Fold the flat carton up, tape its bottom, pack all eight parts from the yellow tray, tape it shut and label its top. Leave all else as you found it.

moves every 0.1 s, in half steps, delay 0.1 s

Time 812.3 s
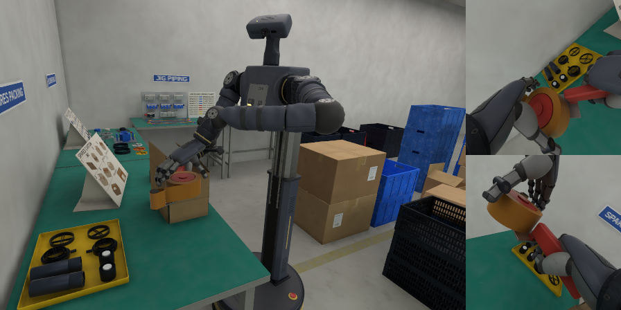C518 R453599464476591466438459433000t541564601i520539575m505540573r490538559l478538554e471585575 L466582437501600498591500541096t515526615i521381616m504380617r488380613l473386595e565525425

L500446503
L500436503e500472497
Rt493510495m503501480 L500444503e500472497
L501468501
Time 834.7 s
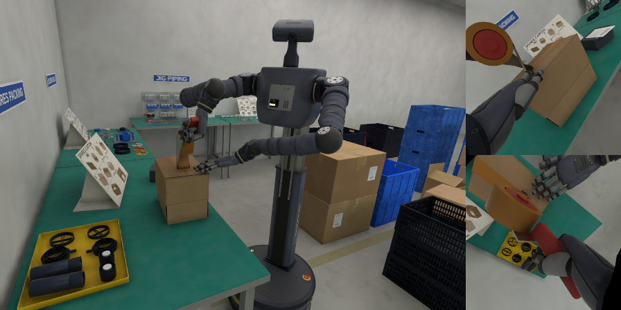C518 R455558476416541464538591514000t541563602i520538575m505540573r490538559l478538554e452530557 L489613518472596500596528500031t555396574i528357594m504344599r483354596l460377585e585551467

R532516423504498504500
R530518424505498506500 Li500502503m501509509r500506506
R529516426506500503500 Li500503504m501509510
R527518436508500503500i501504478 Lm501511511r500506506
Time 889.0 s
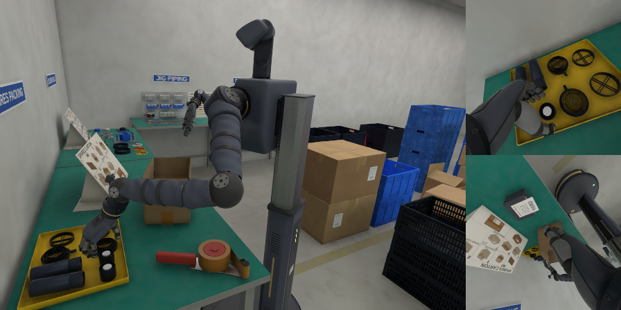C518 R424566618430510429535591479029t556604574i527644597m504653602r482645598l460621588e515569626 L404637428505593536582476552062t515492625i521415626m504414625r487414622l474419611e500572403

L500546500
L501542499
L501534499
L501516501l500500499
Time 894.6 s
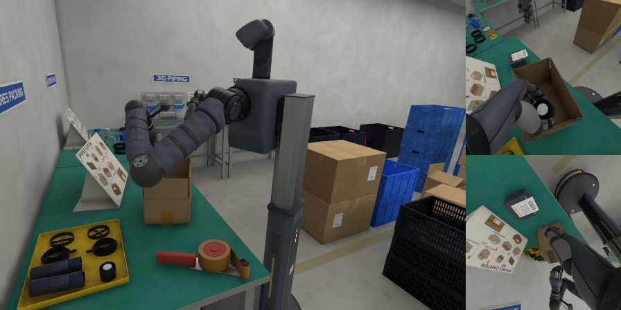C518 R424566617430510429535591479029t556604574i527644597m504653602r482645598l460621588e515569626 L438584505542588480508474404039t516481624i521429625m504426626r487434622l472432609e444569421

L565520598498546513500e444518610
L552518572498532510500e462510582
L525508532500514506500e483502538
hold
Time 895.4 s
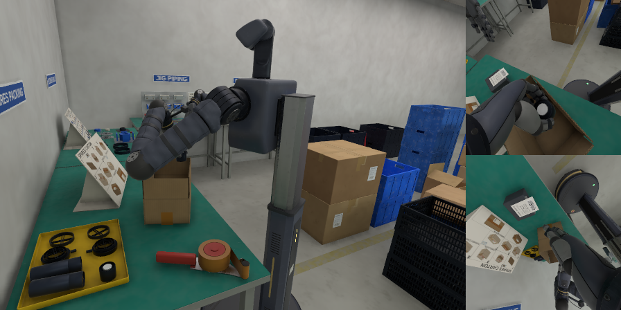C518 R424566617430510429535591479029t556604574i527644597m504653602r482645598l460621588e515569626 L449588522527591468482472406039t516481624i521429625m504426626r487434622l472432609e432574445

Le474446475
Le475442477
Le479444478
Le484446483
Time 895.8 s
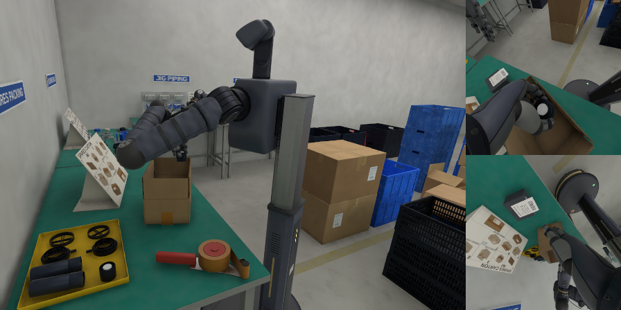C518 R424566618430510429535591479029t556604574i527644597m504653602r482645598l460621588e515569626 L449588522527591467482472406039t516481624i521429625m504426626r487434622l472432609e427564441

Le485448487
Le485446490
Le490464493
hold
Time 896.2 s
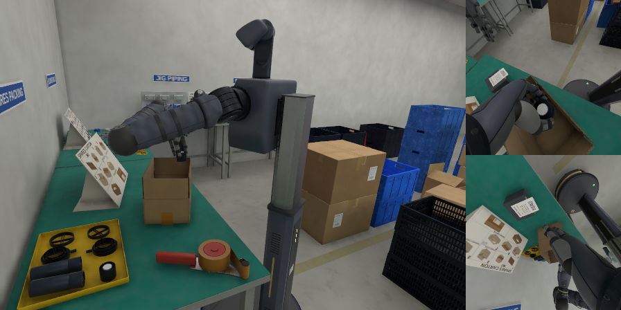C518 R424566618430510429535591479029t556604574i527644597m504653602r482645598l460621588e515569626 L449588522527591467482471406039t516481624i521429625m504426626r487434622l472432609e423552438

L501500499
hold
Lt500481496m500510497
L500500500
L500534500
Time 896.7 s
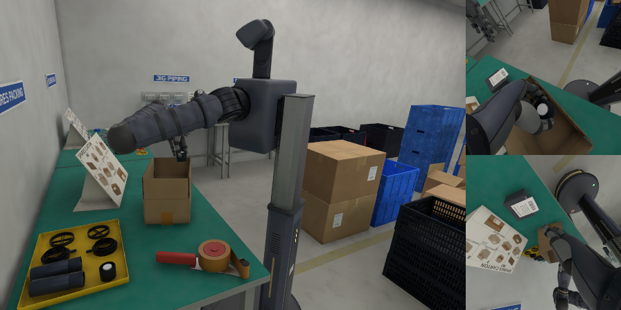C518 R424566618430510429535591479029t556604574i527644597m504653602r482645598l460621588e515569626 L449588522527591468482472406039t516481624i521429625m504426626r487434622l472432609e423550437

L500584500
L501614499e516534493
L501620499
L500620500
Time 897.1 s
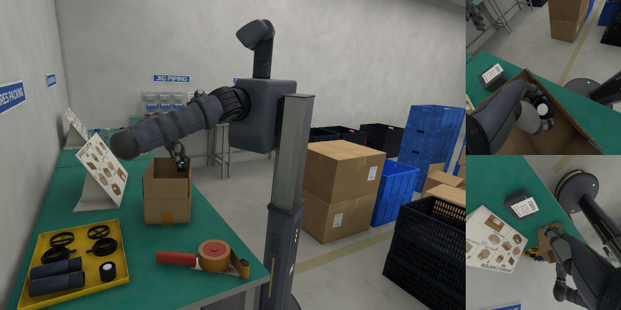C518 R424566618430510429535591479029t556604574i527644597m504653602r482645598l460621588e515569626 L449604522527591467482472406039t515481624i521429625m504427625r487434622l472432609e425555436

L500620500
L500614500
L500608500
L500590500
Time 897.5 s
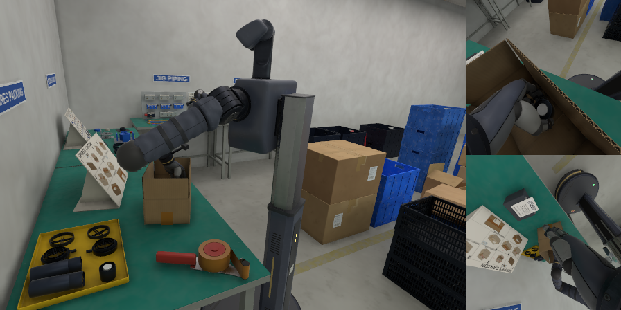C518 R424566618430510429535591479029t556604574i527644597m504653602r482645598l460621588e515569626 L449630522527590467482471406039t515481624i521429625m504427625r487434622l472432609e429565438

L500566500
L500538500
hold
L500500500
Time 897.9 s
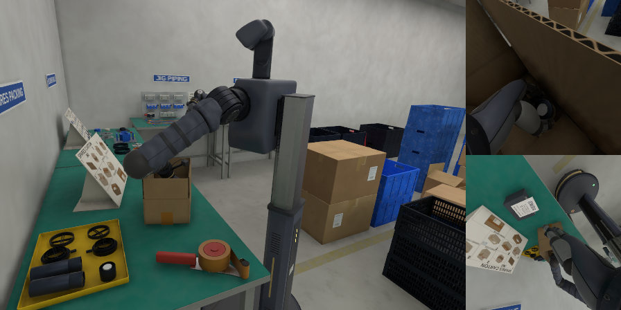C518 R424566618430510429535591479029t556604574i527644597m504653602r482645598l460621588e515569626 L449646522527591467482472406039t515481624i521429625m504427625r487434622l472432609e432571440

hold
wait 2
Lt500486498i500509499m501507498
Lt500496500i500503500m500502500
Lt500501500i500499500m500499500r500499500l500499500
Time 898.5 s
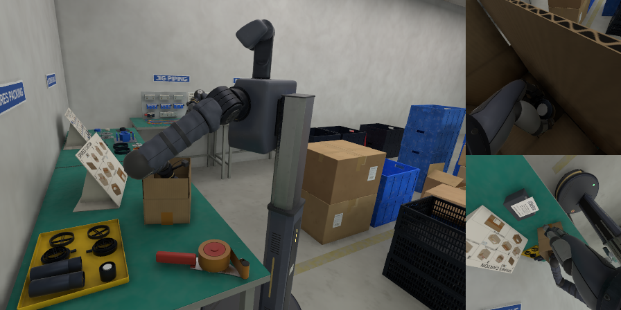C518 R424566618430510429535591479029t556604574i527644597m504653602r482645598l460621588e515569626 L449646522527591468482472406039t515482624i521429625m504427625r487434622l472432609e432571440

Lt500502500i500497500m500498500r500497500l500497500
Lt500503500i500496500m500496500r500496500l500496500
Lt500504500i500495500m500495500r500494500l500494500
Lt500506500i500492500m500493500r500485500l500486500
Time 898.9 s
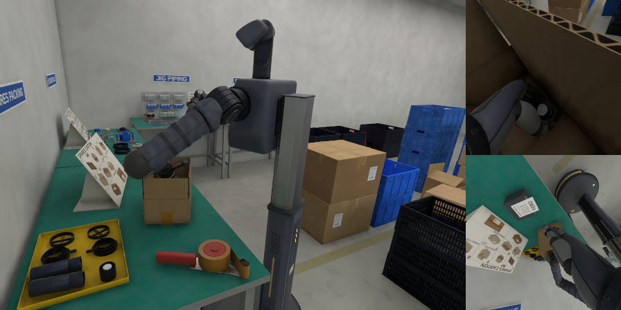C518 R424566618430510429535591479029t556604574i527644597m504653602r482645598l460621588e515569626 L449646522527591468482472406045t515485624i521426626m504424626r487431622l472429609e432571440

Lt500504500r500487500
Lt500502500l500492500
Li500498500
L500494500
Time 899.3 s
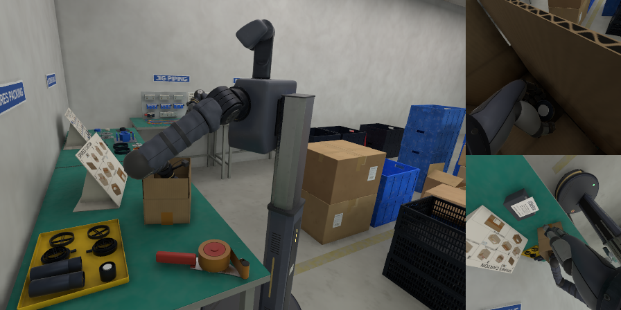C518 R424566618430510429535591479029t556604574i527644597m504653602r482645598l460621588e515569626 L449646522527591468482472406057t515490624i521418626m504417626r487417622l472415609e432571440

L500470500
L500440500
L500414500
L503396500e481456488
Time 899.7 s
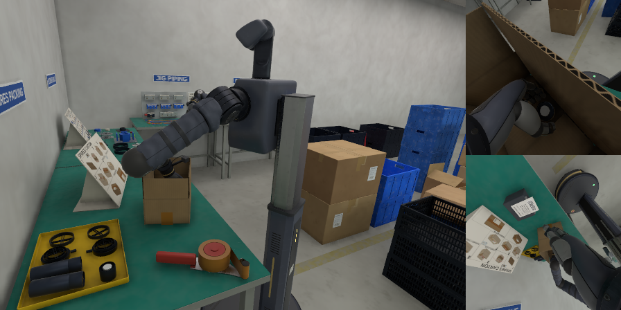C518 R424566618430510429535591479029t556604574i527644597m504653602r482645598l460621588e515569626 L449639522527591468482472406058t515490624i521417626m504417626r487417622l472415610e431568439

L500386500499502499500
L500384500
L500384500
L500386500
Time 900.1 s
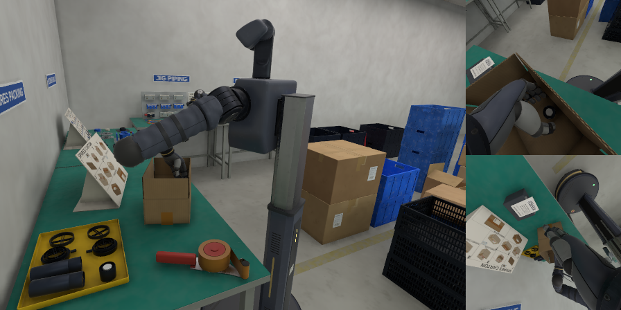C518 R424566618430510429535591479029t556604574i527644597m504653602r482645598l460621588e515569626 L449615522527591468481472406058t515490624i521417626m504417626r487417622l472415610e427559436

L500386500
L500396500
L500440500
L501482501
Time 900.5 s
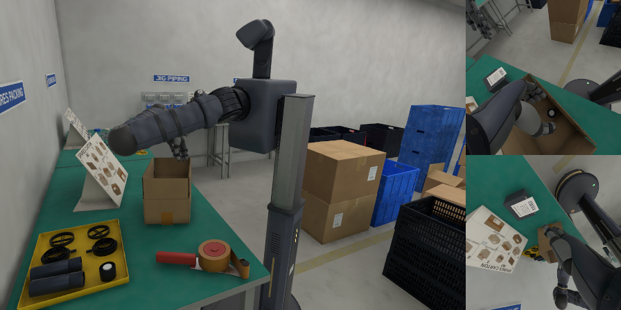C518 R424566618430510429535591479029t556604574i527644597m504653602r482645598l460621588e515569626 L449590522527591468481472406058t515490624i521417626m504417626r487417622l472415610e423551437

hold
hold
B500500501
B500500511
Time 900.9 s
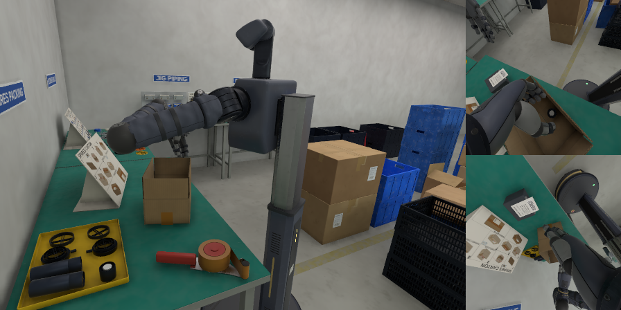C518 R424566618430510429535591479029t556604574i527644597m504653602r482645598l460621588e515569626 L449587522527591467481472406058t515490624i521417626m504417626r487417622l472415610e422550437

B500500528
R499500496 L499500496 B500500544
R496498493 B500500556
R496498493 B500500561
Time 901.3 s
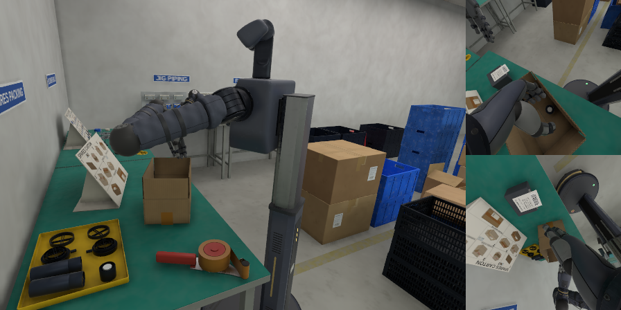C518 R418566612434510425536591481029t556604574i527644597m504653602r482645598l460621588e507569623 L449587518529590468486471405058t515490624i521417626m504417626r487417622l472415610e428550429

L500500497 B500500560
L503500500500498500500 B500500552
L503500503 B500500540
B500500523
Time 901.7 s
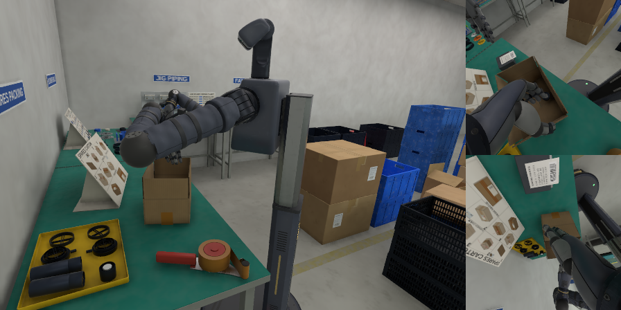C518 R400566584450510414539591488029t556604574i527644597m504653602r482645598l460621588e486569615 L449587498535590475506472404058t515490624i521417626m504417626r487417622l472415610e445550410

R501500504
R503500506 L500500506500502500500
hold
hold
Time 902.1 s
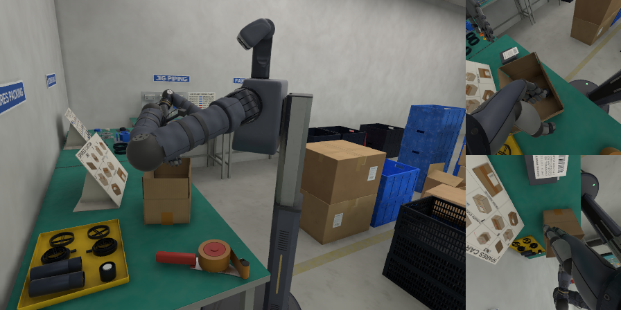C518 R397566579454510412539591490029t556604574i527644597m504653602r482645598l460621588e482569613 L449588495536591477510472405058t515490624i521417626m504417626r487417622l472415610e449550406

L500498497
hold
R500500500
hold
